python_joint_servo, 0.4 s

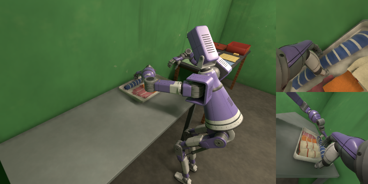R joints 58 60 -4 93 115 -80 -55, 496 -292 988, 17 41 -90, 34 83 44, 73, tips 15 3 125, 21 90 126, 4 91 125, -12 91 122. L joints 110 21 -88 79 41 -58 61, 684 14 890, 18 -3 -98, -97 16 -18, 62, tips 15 -8 124, 21 -85 125, 4 -86 125, -13 -86 122. Torso joints 374. Base. Camera -194 1142 1702, 51 -65 -56, -77 -64 5
right.servo_j([1.004, 1.040, -0.066, 1.622, 2.012, -1.395, -0.960])
right.gripper.move(0.073)
right.move_thumb(0.015, 0.003, 0.125)
right.move_index(0.021, 0.090, 0.126)
right.move_middle(0.004, 0.091, 0.125)
right.move_ring(-0.012, 0.091, 0.122)
left.servo_j([1.927, 0.370, -1.535, 1.374, 0.713, -1.013, 1.070])
left.gripper.move(0.062)
left.move_thumb(0.015, -0.008, 0.124)
left.move_index(0.021, -0.085, 0.125)
left.move_middle(0.004, -0.086, 0.125)
left.move_ring(-0.013, -0.086, 0.122)
torso.move(0.374)
base.move(0.000, 0.000, 0.000)

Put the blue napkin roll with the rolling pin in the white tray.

right.move_middle(0.004, 0.090, 0.125)
left.servo_j([1.974, 0.396, -1.500, 1.432, 0.761, -1.079, 1.046])
left.gripper.move(0.070)
left.move_thumb(0.015, -0.003, 0.125)
left.move_index(0.021, -0.090, 0.125)
left.move_middle(0.004, -0.091, 0.125)
left.move_ring(-0.013, -0.091, 0.122)
